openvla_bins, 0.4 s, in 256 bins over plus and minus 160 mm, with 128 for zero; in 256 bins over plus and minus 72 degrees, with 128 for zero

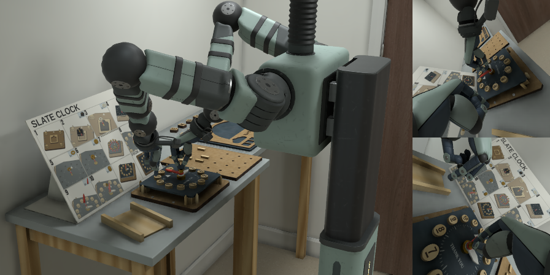R -74 83 1722, -2 94 35, -97 -10 22, 0, tips 12 36 103, 14 44 105, 6 37 58, -8 35 52. L -139 95 1595, -1 94 34, -6 34 -94, 0, tips 18 -37 67, 14 -41 105, 5 -36 62, -8 -34 55. Base. Camera 741, 0 -94 -34

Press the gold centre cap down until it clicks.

127 123 126 128 128 128 0 128 128 128 128 128 128 128 128 128 128 128 128 127 128 128 128 128 128 0 128 128 128 128 128 128 128 128 128 128 128 128 128 128 128
